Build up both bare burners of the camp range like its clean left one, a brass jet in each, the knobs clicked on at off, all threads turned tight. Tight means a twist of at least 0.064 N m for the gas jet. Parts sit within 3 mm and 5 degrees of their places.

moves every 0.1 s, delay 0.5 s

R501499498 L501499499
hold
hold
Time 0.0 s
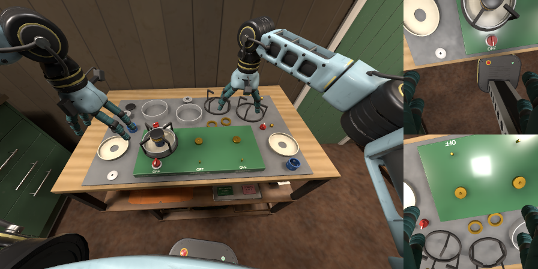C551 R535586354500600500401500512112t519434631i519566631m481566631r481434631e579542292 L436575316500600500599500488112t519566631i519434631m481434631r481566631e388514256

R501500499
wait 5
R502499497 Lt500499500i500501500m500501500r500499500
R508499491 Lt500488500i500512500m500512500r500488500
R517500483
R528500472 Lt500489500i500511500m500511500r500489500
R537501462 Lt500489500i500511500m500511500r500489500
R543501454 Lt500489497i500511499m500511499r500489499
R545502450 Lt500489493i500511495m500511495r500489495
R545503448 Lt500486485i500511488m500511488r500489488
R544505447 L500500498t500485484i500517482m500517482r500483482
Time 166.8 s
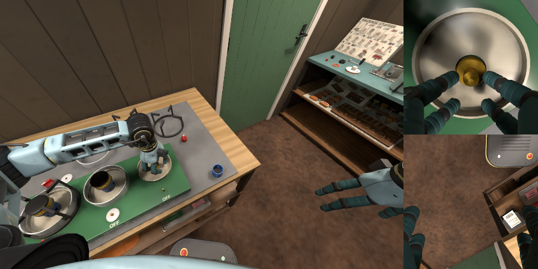C551 R594597274500600499401500512112t519434631i519566631m481566631r481434631e625551205 L458634321500600500510500600026t519521631i519479631m481479631r481521631e393572282

L490500503500431500500t500495500i500505500m500505500r500495500e496500495
L489500502500431500500
L490499500500444500500t500495500i500505500m500505500r500495500
L494500499500467500500t500498499i500503499m500503499r500498499
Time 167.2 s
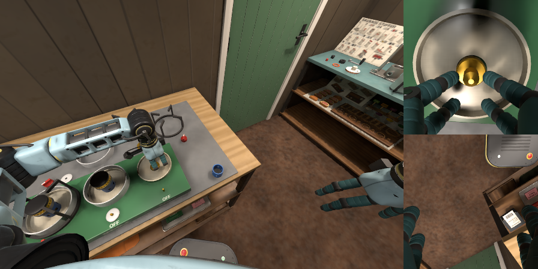C551 R594597274500600499401500512112t519434631i519566631m481566631r481434631e625551205 L456634325500600500424500565026t519521631i519479631m481479631r481521631e393574282

L500500499500500500500t500496498i500507498m500506498r500494498
L505500499500532500500t500492496i500512495m500511495r500489495
L509499499500555499500t500491496i500514494m500513494r500487494
L510499497500566499500m500510496r500490496
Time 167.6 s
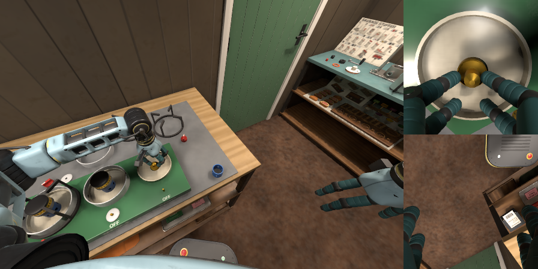C551 R594597274500600499401500512112t519434631i519566631m481566631r481434631e626551205 L453634326500600500400500497018t519517631i519483631m481483631r481517631e392574280

L510499495500569500500t500491497i500513495
L509499492501569500500
L507499491501569500500
L506499489500569500500
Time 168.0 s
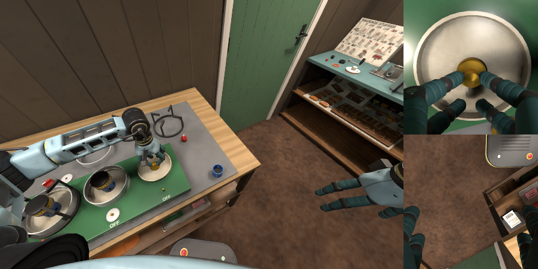C551 R594597274500600499401500512112t519434631i519566631m481566631r481434631e626551205 L453634326500600500400500502013t519515630i519486630m481491628r481510628e393575280

L504499489500569500500
L501499488500569500500e496491500
L499499488500569499500
L497499488500569500500
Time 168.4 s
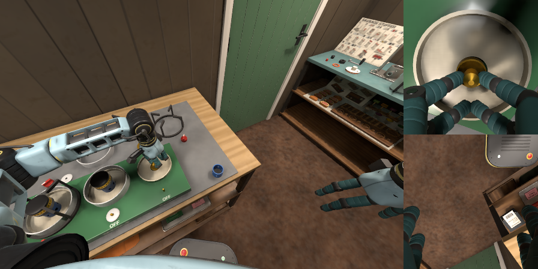C551 R594597274500600499401500512112t519434631i519566631m481566631r481434631e626551205 L457634324500600500435500576013t519515630i519486630m481494627r481507627e393574282

L495499489500569500500
L493499491501569500500
L491499493500569499500
L490499494500569500500
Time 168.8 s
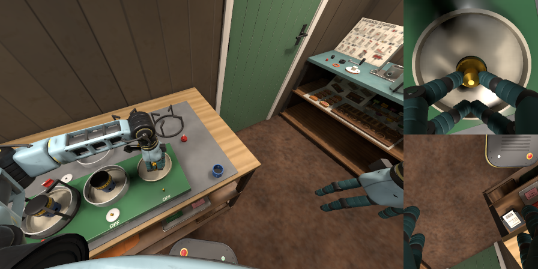C551 R594597274500600499401500512112t519434631i519566631m481566631r481434631e626551205 L458634321500600500515500599013t519515630i519486630m481494627r481507627e392571282

L489499497500569500500
L489499499501569500500
L489499501501569499500
L490499503500569500500
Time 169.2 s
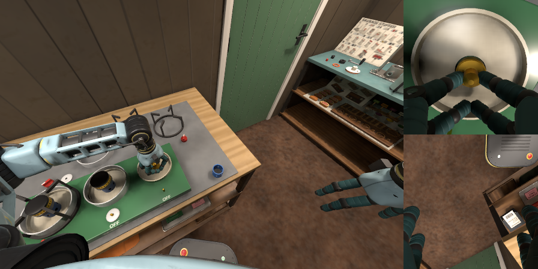C551 R594597274500600499401500512112t519434631i519566631m481566631r481434631e626551205 L455634317500600500590500545013t519514630i519485631m481494627r481507627e390569279

L492499506500569500500e498494500
L493499507500569500500e499493502
L495499509501569500500t499493498i501514494r500496499
L497499510501569500500
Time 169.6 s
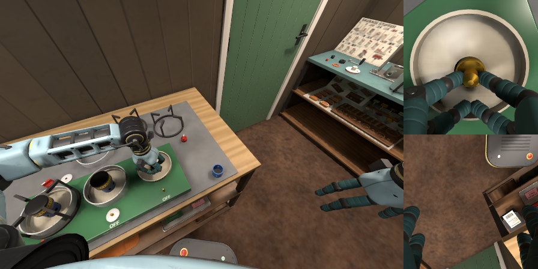C551 R594597274500600499401500512112t519434631i519566631m481566631r481434631e626551205 L452634317500600500596500472013t519514630i519485631m481494627r481507627e387567277

L500499510501569500500
L502499510500569500500t500494498i501513495m500503499r500497499
L502499508500557500500i501511495m500502499r500498499
L501499504500534500500t500495498i500510496m500501500r500499500
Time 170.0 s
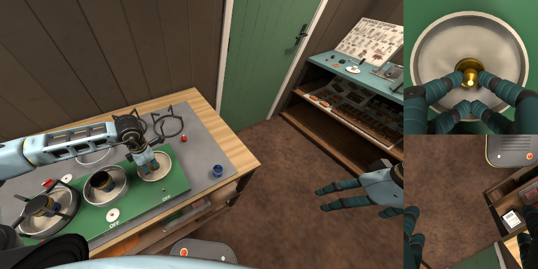C551 R594597274500600499401500512112t519434631i519566631m481566631r481434631e626551205 L449634319500600499542499409013t519514630i519485631m481494627r481507627e387564277

Lr500500499
Li500509497m500501500r500501500
Lt500495499m500501500
Li500510496r500499499
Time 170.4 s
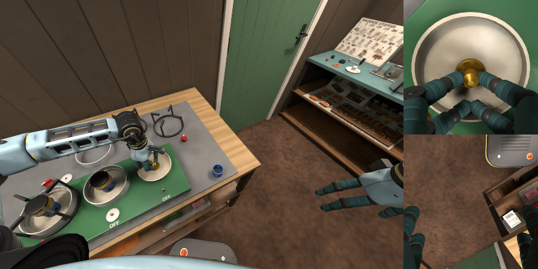C551 R594597274500600499401500512112t519434631i519566631m481566631r481434631e626551205 L449634323500600499460500408013t518515630i519486631m481494628r481507628e389564280

hold
hold
Lt500496499i500508497m500499500r500501501
Lt500497498i500507497m500498500r500502501
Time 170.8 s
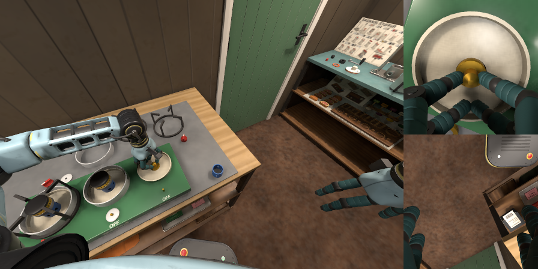C551 R594597274500600499401500512112t519434631i519566631m481566631r481434631e625551205 L449634324500600500443500418013t519515631i519485631m481493628r481508627e389564280

Lt500497499i500506498m500497501
Lt500498499r500502501
Lt500496499i500509497m500501500r500499500
Lt500494498i500512496m500505498r500496499
Lt500495499i500509497m500504499r500497499
L499499499t500499500i500503499m500500499r500500499
L499499498500496499500t500502500i500498500m500496501r500503500
L498499495500477500500t500504500i500496500m500494501r500505501
L497500492500454500500t500505500i500495500m500493501r500506501
L497500490500438500500r500505501
L498500488500433500500i500498500m500494501r500506501
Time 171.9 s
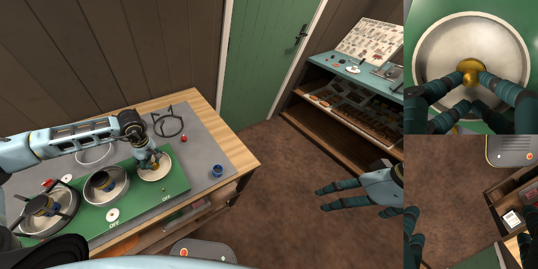C551 R594597274500600499401500512112t519434631i519566631m481566631r481434631e625551205 L449634324500600500443500418013t519515631i519485631m481493628r481508628e389564280

L501499488500431500500i500499500m500494502r500506502e497498496
L504499489500431500500m500494502r500505502
L506499490500431500500r500504501
L507500491499431500500r500503501
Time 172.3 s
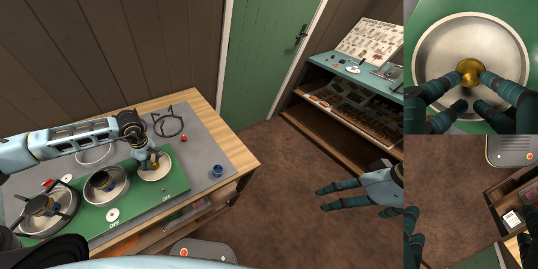C551 R594597274500600499401500512112t519434631i519566631m481566631r481434631e626551205 L449634323500600500474500403022t519519631i519481631m481487629r481513629e387565278

L509500493499431500500
L510500495500431500500m500499500
L511500498500431500500
L510499500500431500500
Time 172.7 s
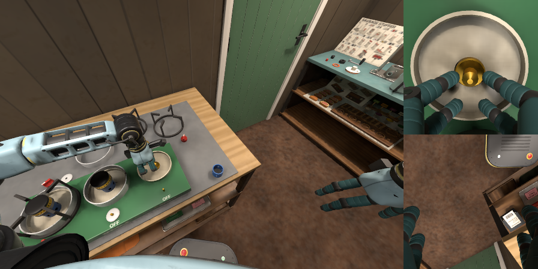C551 R594597274500600499401500512112t519434631i519566631m481566631r481434631e626551205 L449634319500600500556500417025t519521631i519479631m481481631r481518630e387565277

L510500502500431500500
L509499504500431500500
L508500506500431500500e508505508
L506500508500431500500
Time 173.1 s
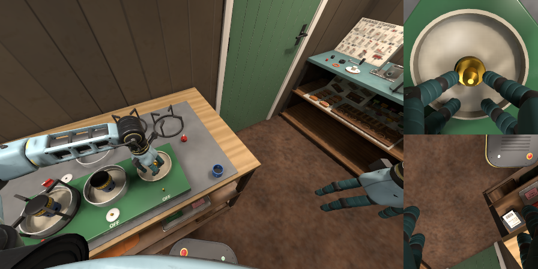C551 R594597274500600499401500512112t519434631i519566631m481566631r481434631e626551205 L453634317500600500599500487025t519521631i519479631m481480631r481521631e388567278

L504500509500431500500
L502499510500431500500
L500499510500431500500
L498500510499431500500
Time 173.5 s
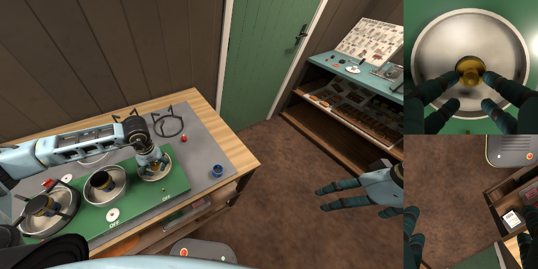C551 R594597274500600499401500512112t519434631i519566631m481566631r481434631e626551205 L456634318500600500575500566025t519521631i519479631m481479631r481521631e391570280

L495500509499431500500
L493500508500431500500
L491500506500431500500
L490499504500431500500t500495500i500505500m500505500r500495500e497500496
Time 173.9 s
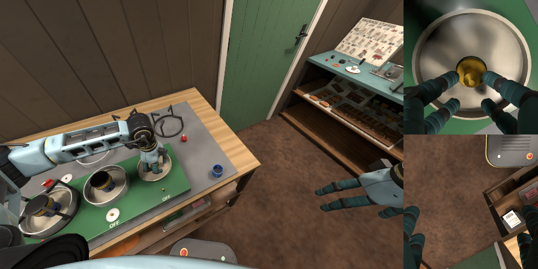C551 R594597274500600499401500512112t519434631i519566631m481566631r481434631e625551205 L458634322500600500499500600025t519521631i519479631m481479631r481521631e393572282

L489499502500431500500
L489499501500435500500t500495500i500505500m500505500r500495500
L492500500500455500500t500498499i500504499m500504499r500496499
L497500499500482500500t500494498i500509497m500509497r500491497
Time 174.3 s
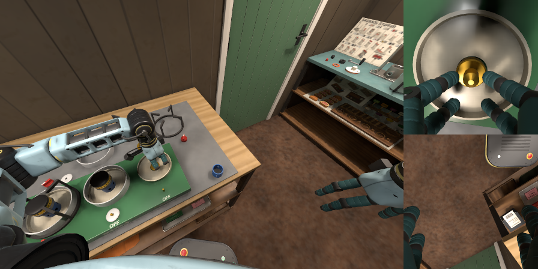C551 R594597274500600499401500512112t519434631i519566631m481566631r481434631e625551205 L456634325501600500424501565025t519521631i519479631m481479631r481521631e393574281

L503500499500517500500t500491496i500514494m500514494r500486494
L507500499500545500500t500490497i500515494m500513495r500487495
L510499497500562500500i500515494
L510499495501568500500i500514495m500505498r500495498
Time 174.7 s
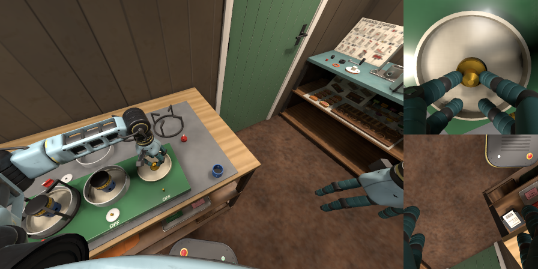C551 R594597274500600499401500512112t519434631i519566631m481566631r481434631e626551205 L453634326501600500401501489016t519516631i519484631m481484631r481516631e392574279

L509499493501569500500t500492497i500513495m500504498r500496498
L508499491500569500500t500493497i500510496m500502499r500498499
L506500490500569500500t500494498i500509497m500500501r500500501
L504500489500569500500t500495499i500507498m500499501r500501501e498493502
